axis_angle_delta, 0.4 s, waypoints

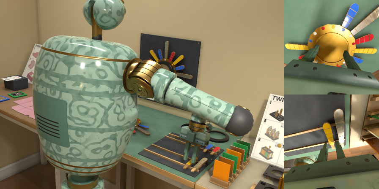R 284 -322 39, -25 0 -97, 1 -100 0, 24. L 442 142 28, 0 1 -100, -91 -41 -1, 80. Base. Camera -727 -812 667, 76 56 -31, 60 -80 5

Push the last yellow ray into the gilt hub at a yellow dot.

right position: 0.7 0.0 -1.5; rotation: 0.13 0.08 0.99 0.4
left position: 0.0 0.0 0.0; rotation: 0.01 0.04 -1.00 0.6; gripper: 8.8
